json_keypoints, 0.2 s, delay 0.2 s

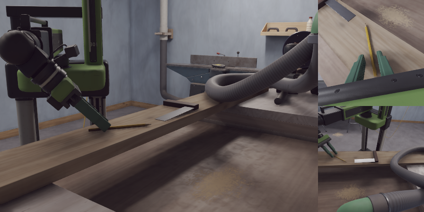R 686 225 131, -12 69 -72, 98 17 0, 30. Camera 1450 250 346, -96 14 -22, 15 99 0
{"arm": {"points": [699.7, 142.5, 217.3, 661.1, 220.6, 131.1, 710.0, 229.1, 131.3]}}

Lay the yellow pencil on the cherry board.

{"arm": {"points": [700.0, 142.8, 241.0, 661.5, 220.6, 154.6, 710.3, 229.2, 154.8]}}
